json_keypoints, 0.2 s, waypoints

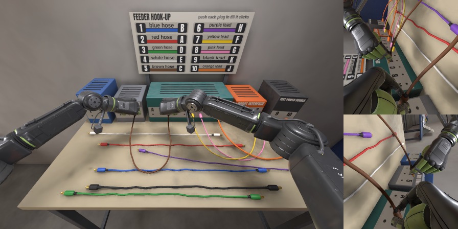R 628 27 118, 69 1 -72, -2 100 0, 4, tips 16 33 125, 16 59 126, 7 45 62, -10 43 55, -22 42 50. L 622 195 119, 68 2 -73, -3 100 0, 4, tips 16 -33 124, 16 -60 125, 7 -45 63, -10 -43 56, -22 -42 51. Base. Camera 110 3 516, 79 1 -62, 1 -100 0
{"right": {"points": [545.1, 25.0, 204.3, 628.3, 14.8, 117.6, 627.9, 38.4, 117.6], "thumb": [16.2, 33.3, 124.9], "index": [16.1, 58.7, 126.2], "middle": [6.8, 45.0, 62.0], "ring": [-10.2, 43.1, 55.5], "little": [-21.9, 42.2, 50.4]}, "left": {"points": [540.2, 192.5, 206.3, 621.9, 207.1, 118.8, 622.7, 183.4, 118.8], "thumb": [16.0, -33.4, 123.7], "index": [15.8, -59.6, 124.8], "middle": [6.9, -44.6, 62.7], "ring": [-10.1, -42.6, 55.7], "little": [-21.6, -41.8, 50.7]}, "base": [0.0, 0.0, 0.000]}

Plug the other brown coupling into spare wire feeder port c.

{"right": {"points": [566.1, 22.5, 157.0, 646.5, 14.9, 67.6, 645.8, 34.9, 67.6], "thumb": [17.2, 49.3, 119.9], "index": [17.7, 43.0, 121.0], "middle": [6.7, 45.1, 62.8], "ring": [-9.7, 42.7, 56.0], "little": [-21.3, 41.3, 51.1]}, "left": {"points": [566.3, 197.8, 161.3, 640.0, 209.5, 66.8, 640.5, 189.5, 66.8], "thumb": [16.0, -44.4, 120.7], "index": [17.8, -49.8, 121.4], "middle": [6.9, -43.7, 64.1], "ring": [-9.7, -41.4, 56.9], "little": [-20.9, -41.0, 51.3]}, "base": [-0.1, -0.4, 0.000]}
